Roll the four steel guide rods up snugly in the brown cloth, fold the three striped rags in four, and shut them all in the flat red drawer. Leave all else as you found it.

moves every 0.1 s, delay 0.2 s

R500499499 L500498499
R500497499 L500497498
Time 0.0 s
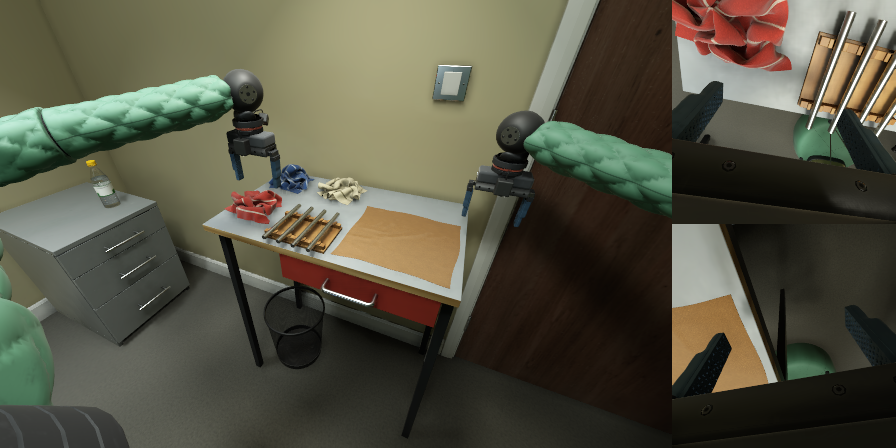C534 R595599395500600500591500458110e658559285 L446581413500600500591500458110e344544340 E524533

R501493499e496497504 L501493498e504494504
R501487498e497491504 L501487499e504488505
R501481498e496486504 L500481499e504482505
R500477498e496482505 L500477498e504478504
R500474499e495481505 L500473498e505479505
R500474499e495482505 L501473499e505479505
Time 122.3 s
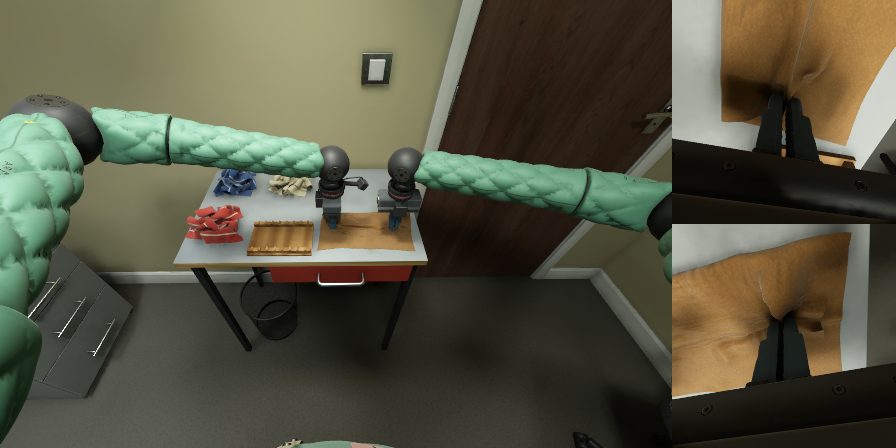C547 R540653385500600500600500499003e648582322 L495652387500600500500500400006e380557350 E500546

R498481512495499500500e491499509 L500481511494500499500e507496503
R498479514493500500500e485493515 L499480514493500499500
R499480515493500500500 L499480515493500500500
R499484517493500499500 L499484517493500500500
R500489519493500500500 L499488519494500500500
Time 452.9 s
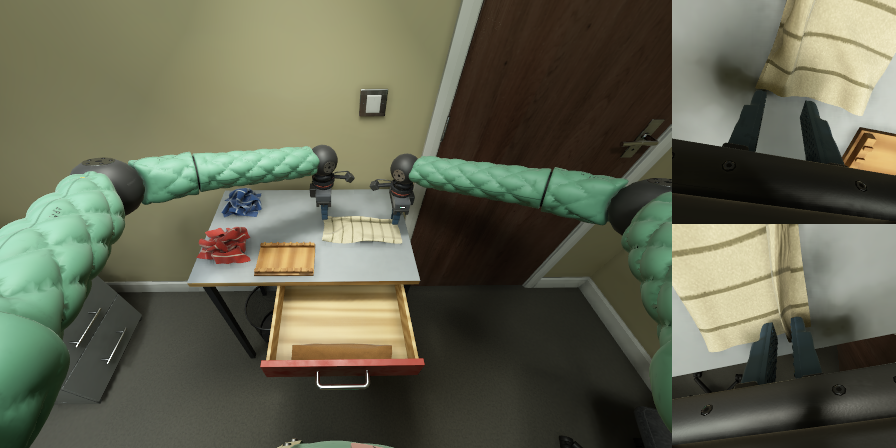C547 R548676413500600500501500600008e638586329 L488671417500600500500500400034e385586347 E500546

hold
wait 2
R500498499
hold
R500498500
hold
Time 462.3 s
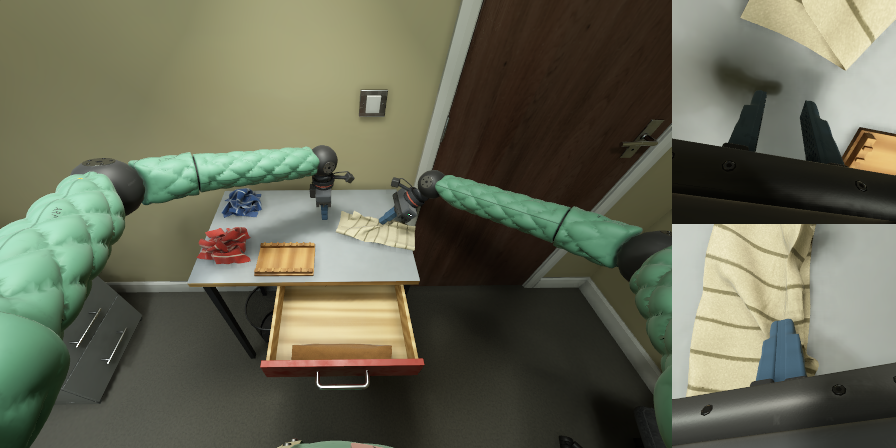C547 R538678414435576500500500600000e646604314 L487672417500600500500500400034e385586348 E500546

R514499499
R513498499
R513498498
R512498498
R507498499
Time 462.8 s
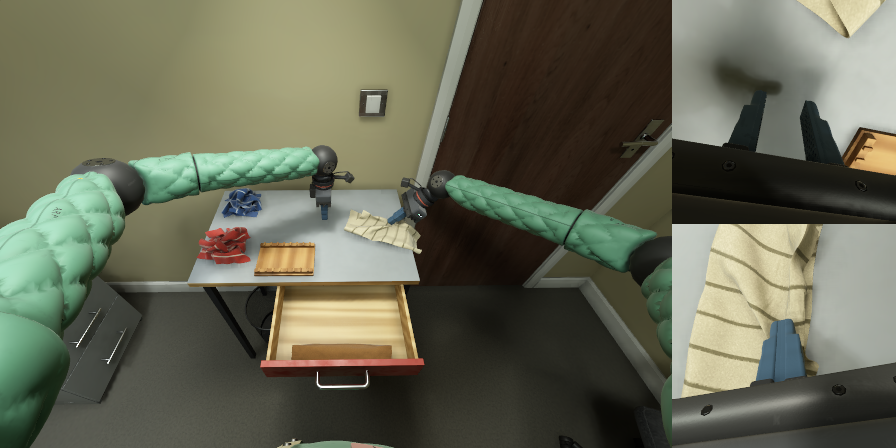C547 R546678414435576500500500600000e650604311 L487672417500600500500500400034e385586348 E500546

hold
hold
hold
hold
hold
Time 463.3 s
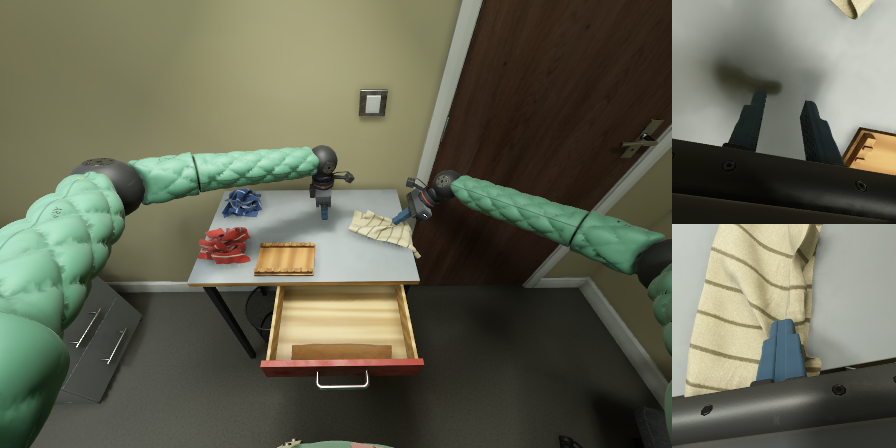C547 R548678414435576500500500600000e650604310 L487672417500600499500499400034e385586348 E500546

hold
hold
hold
hold
hold
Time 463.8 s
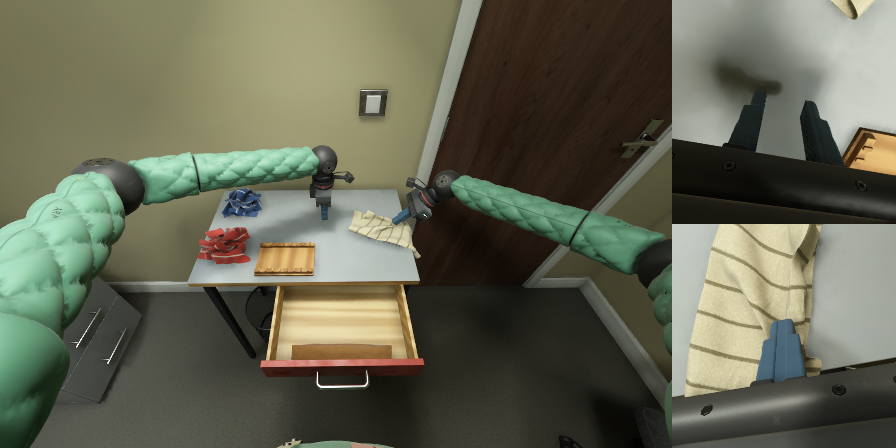C547 R548678414435576500500500600000e650604310 L487672417500600500500500400034e385586348 E500546

L509498496501502500490
L518497493501505500478
L522497491500506500500e520502507
L521497492500506500488e522502508
L521497492500507500500e522504507
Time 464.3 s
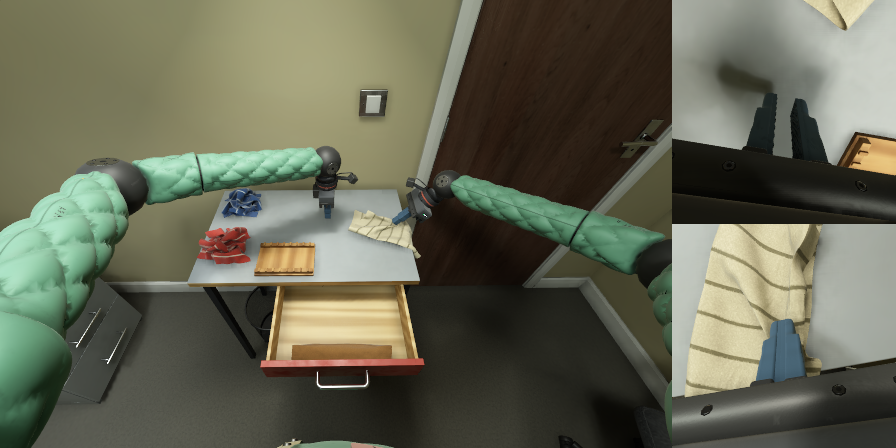C547 R548678414435576500500500600000e650604310 L492671416500600500495500400012e389586349 E500546

L521499491500507500500e522505506
L522502491500508500500e523506506
L523506492500510500500e524508505
L524508492500512500500e526509505
R500498499 L522508493500511500500e525509504
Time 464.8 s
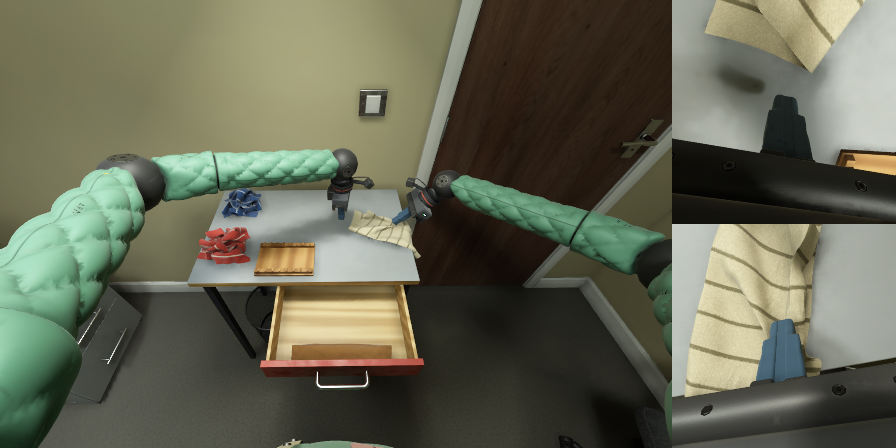C547 R548678414435576500500500600000e650603310 L504672412500600500481500402000e397587352 E500546

L514508495501507499500e519509503
L504509497
L499508498500500500500
L499508499
L500504499
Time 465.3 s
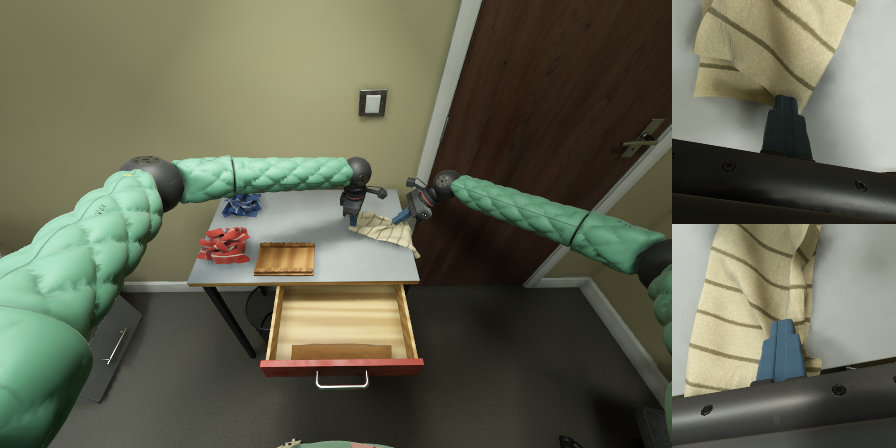C547 R548678414435576500500500600000e650603310 L512677410500600500469500405000e402590353 E500546

hold
L499499499
hold
hold
hold
hold
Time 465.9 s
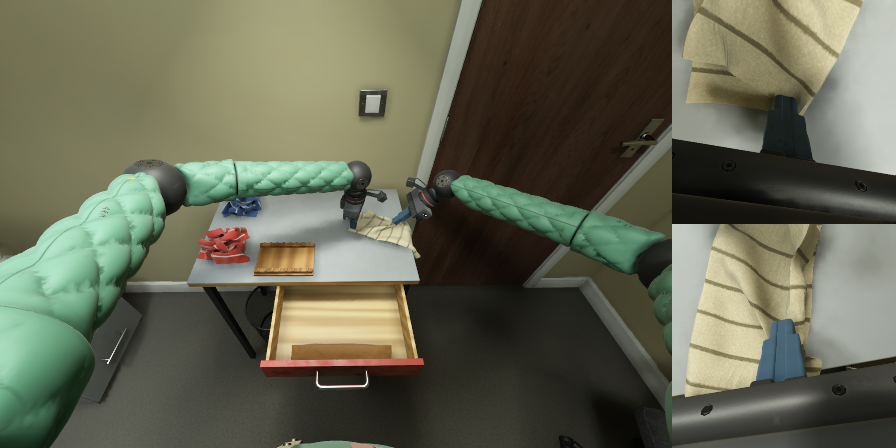C547 R548678414435576500500500600000e650603310 L512679410500600500469500405000e403590353 E500546

L499500499
L499501499
L499501499
L500501499
L500501499
L499501498
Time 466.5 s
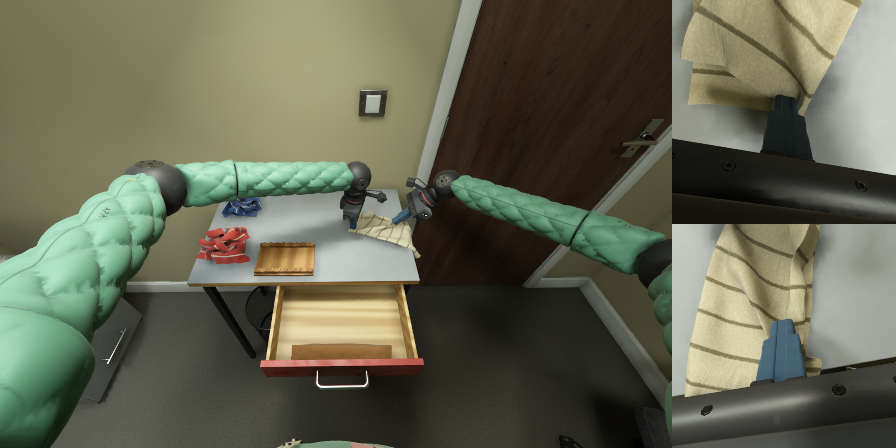C547 R548678414435576500500500600000e650603310 L512680410500600500469500405000e403591352 E500546

hold
hold
hold
R500492499501500497500e496494508 L499501499
R501485499501500494500
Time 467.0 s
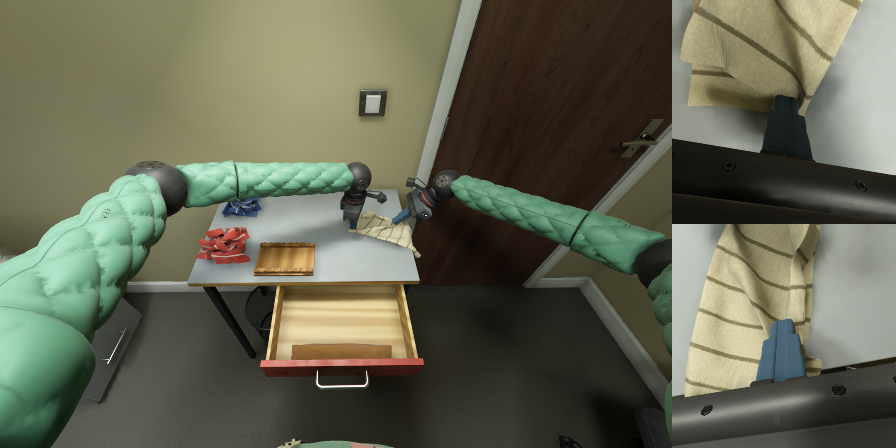C547 R548678414435576500500500600000e650603310 L512681410500600500469500405000e403591353 E500546

R502481500500500492500
R501482499500500491510
R501483499500500489508
R502484499500500486513
R502485499500500485500
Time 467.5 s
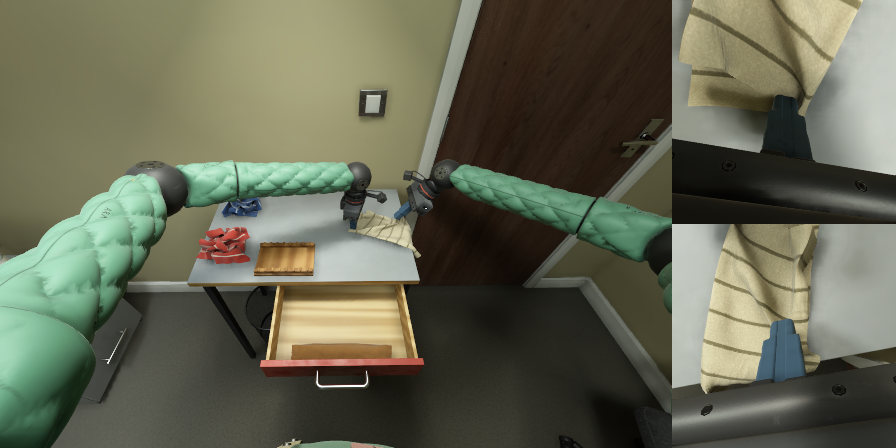C547 R549670414447585501500500600006e651594313 L512680410500600500469500405000e404591353 E500546

R502485499500500484514
R502485499500500484500
R502485499500500484503e486483519
R501488499500500484500e483484521
R499493499500500483503
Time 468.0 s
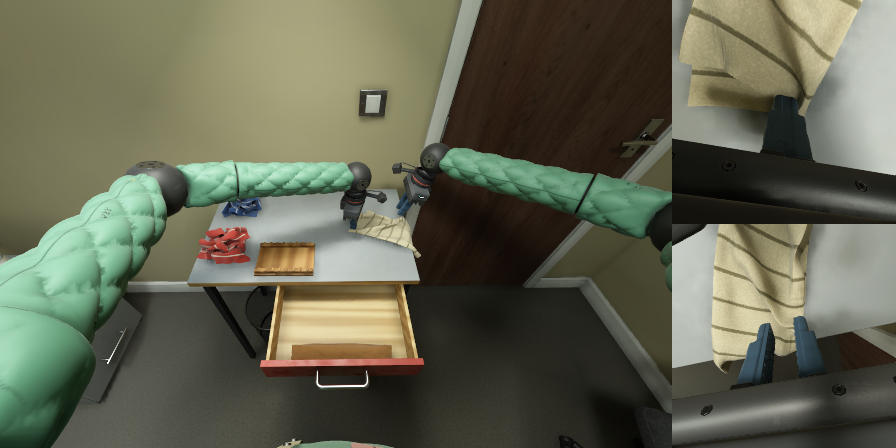C547 R551663414473596501501499600023e648584320 L512681410500600500469500405000e404591353 E500546

R499496499499500483500
R499495499500500484500
R500496499500500490500
R499497498500500496500
hold
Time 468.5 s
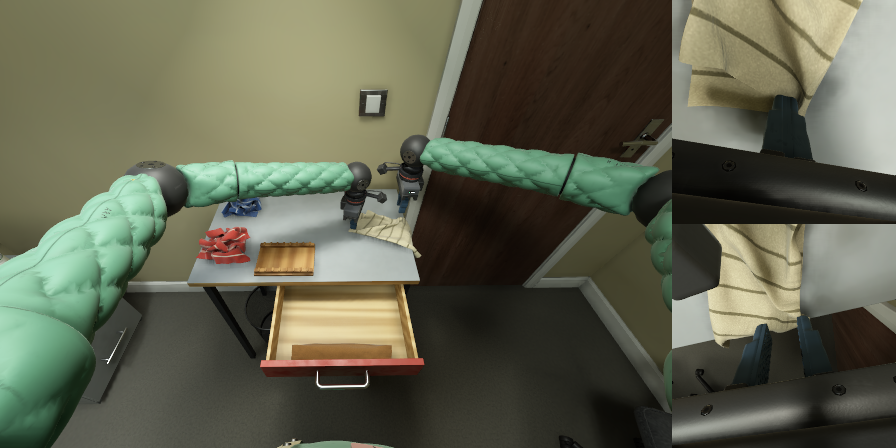C547 R551661414500600500500500600026e642578328 L512681410500600500469500405000e404591352 E500546

hold
hold
hold
L498501498
L492501497500498500500
L486501496500496500500
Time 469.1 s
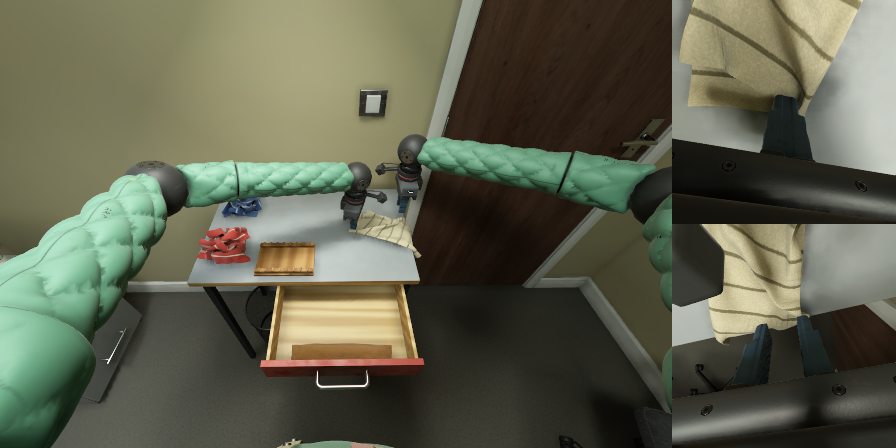C547 R551661414500600500501500600026e641578328 L512680410500600500469500405000e404591352 E500546

R499498499 L482501496500496500500
L482501495500496500500
L481501495500496500500
L482501495500496500500
L482501495500496500500
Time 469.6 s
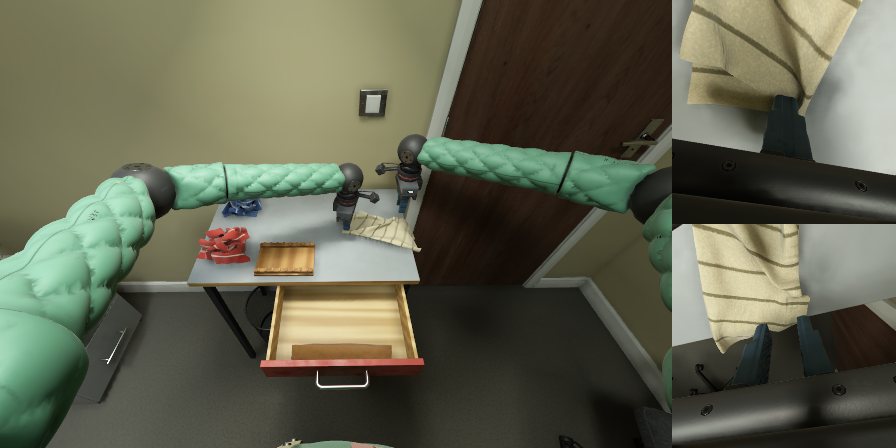C547 R551661414500600500500500600026e641578328 L505680408500600500476500403000e396591350 E500546

L482501496500496500500
L482501496500496500500
L481501496500495500500
L482501495500495501500
L481501496500496501500
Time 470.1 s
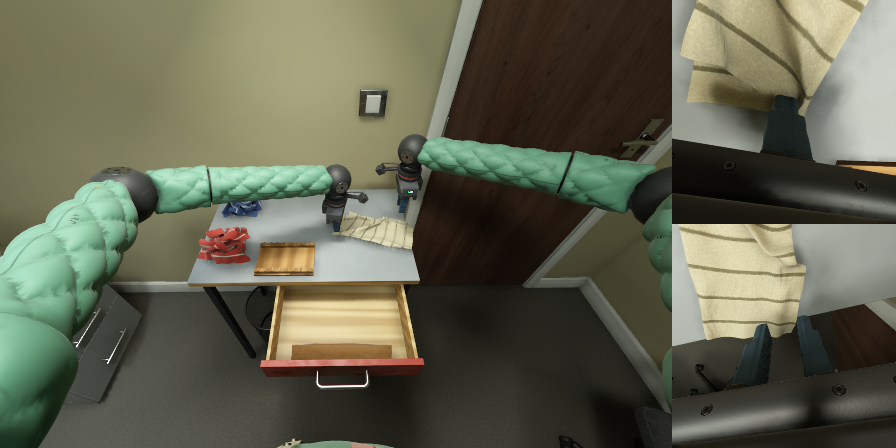C547 R551661414500600500500500600026e641578328 L496681406501600500483500401000e388592347 E500546

L482501495500496500500
L482501495500496500500
L482501496500496500500
L482501496500496500500
L481501495500495500500
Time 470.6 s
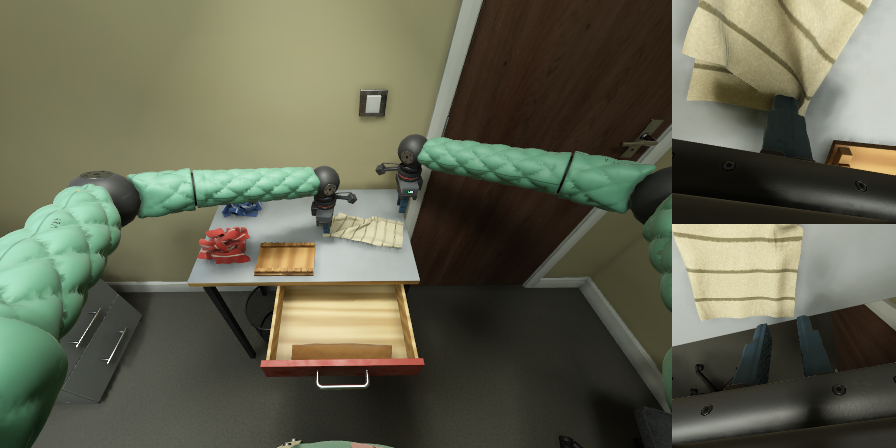C547 R552661414500600500500500600026e642578328 L487681405501600500491500400000e380592344 E500546

L483501495500496500500
L489501497
L495501498500499501500
hold
hold
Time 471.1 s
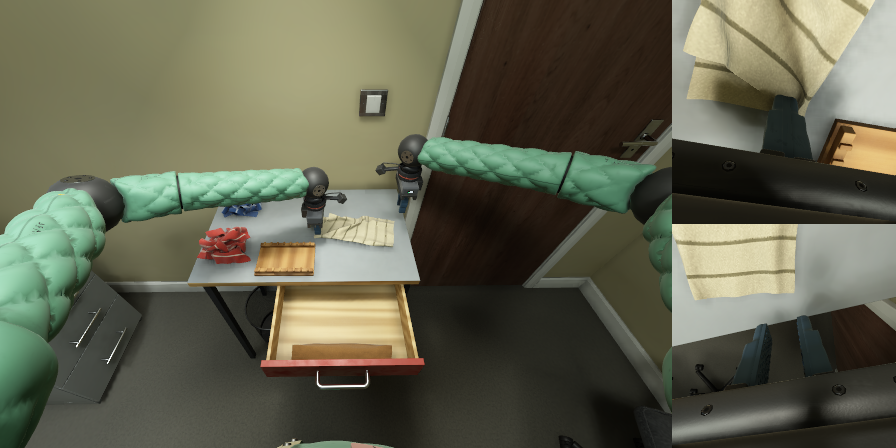C547 R552661414500600500500500600026e642578328 L481681404500600501496501400000e375592342 E500546

L499486500500502500510
L499475502499505500520
L504475509499507500500
L509483515500509500530
L511486519500510500500
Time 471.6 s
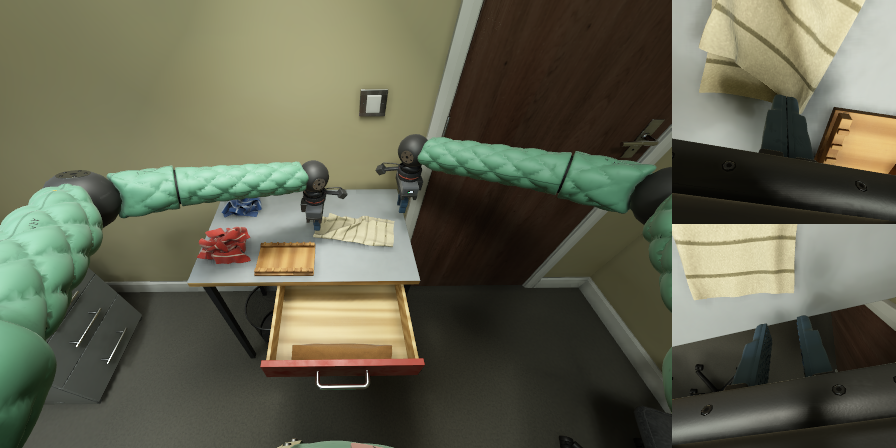C547 R552661414500600500500500600026e642578328 L482674405500600499491499400020e376588343 E500546

L510489519500509500503
L511494518501508500500
L510500517501507500503e524501510
L510504516500507500500
L510503515500506500500
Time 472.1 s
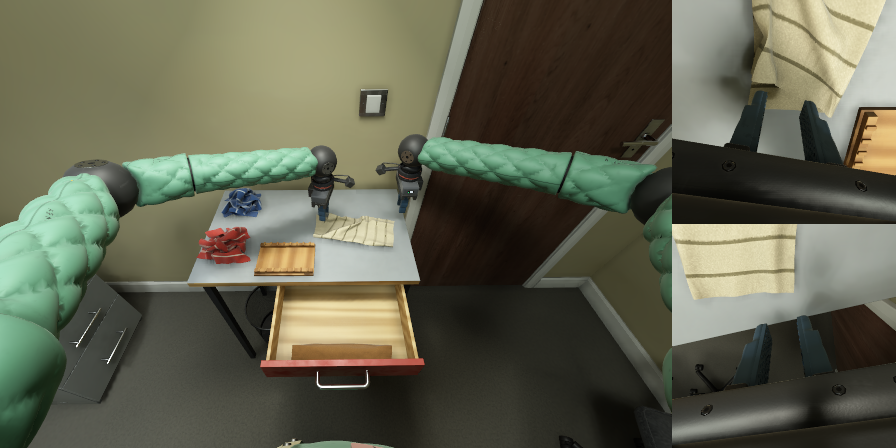C547 R552661414500600500501500600026e642578328 L488670416500600500475500403036e385586347 E500546

L507502508500504500500
hold
hold
hold
R493504499500501500491 L499499496501497500488
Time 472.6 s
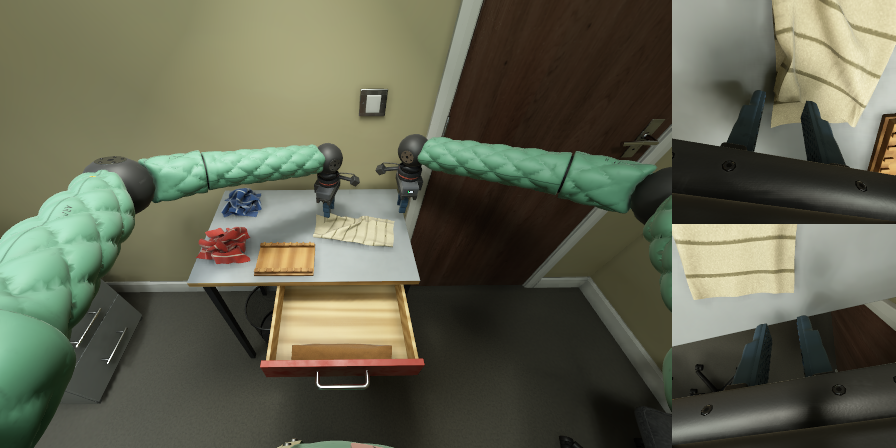C547 R551661413500600500501500600026e642578328 L491672420500600499469499405036e389587349 E500546

R487510498500502500483 L499500493501495499476
R483513498500503500500 L498500491500494499500
R483512499500504500474 L498499491500494500474
R484512498500503500500 L498498491501494500500
R485512498500503500500 L498500491501494500500
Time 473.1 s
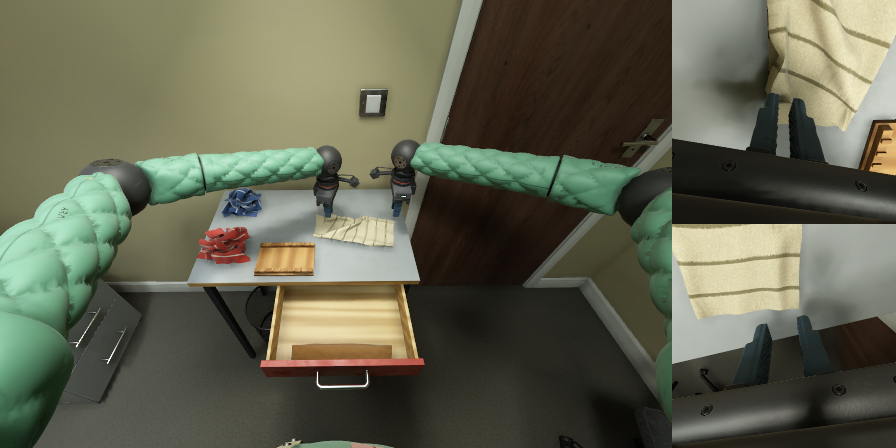C547 R545666413500600500505500600020e637581330 L491672417500600500477500403000e387587348 E500546

R485513497500504500500 L499503491
R486512498501504500500 L499507492
R488512498501504500500 L498509493
R489513498500504500500e484510508 L498510494
R491515498500503500500e484510508 L499511496
